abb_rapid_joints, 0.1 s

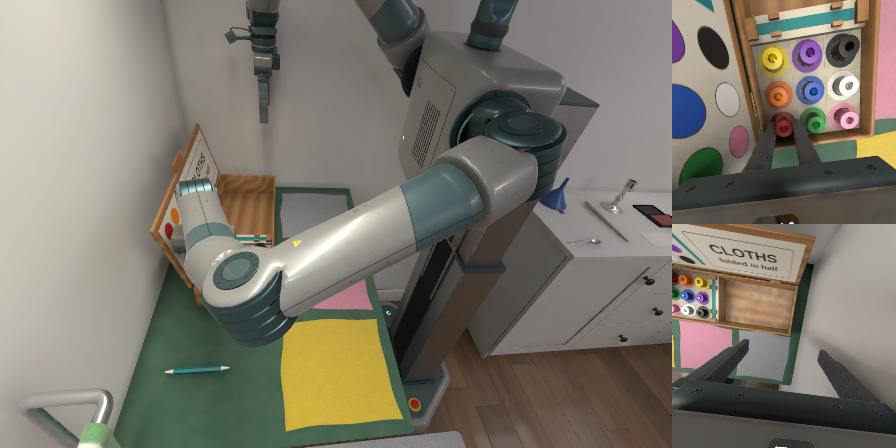R joints 135 -17 137 125 -118 -46 -77, 471 -375 1127, 0 0 -100, 0 -100 0, 128. L joints 71 23 -94 92 71 -79 -18, 590 70 862, 0 0 -100, -100 0 0, 30. Torso joints 818. Camera 429 639 1546, -17 -74 -65, -98 13 12
T_ROB_R: MoveAbsJ [135.1,-17.0,137.4,124.5,-118.4,-45.8,-77.1], vmax, fine, tool0;
T_ROB_R: g_MoveTo 128.0;
T_ROB_L: MoveAbsJ [70.6,22.5,-94.1,92.1,71.1,-79.3,-18.0], vmax, fine, tool0;
T_ROB_L: g_MoveTo 30.1;
Set_torso [818.1];

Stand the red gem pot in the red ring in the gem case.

T_ROB_L: MoveAbsJ [70.6,22.6,-94.1,92.1,71.2,-79.3,-18.1], vmax, fine, tool0;
T_ROB_L: g_MoveTo 40.1;
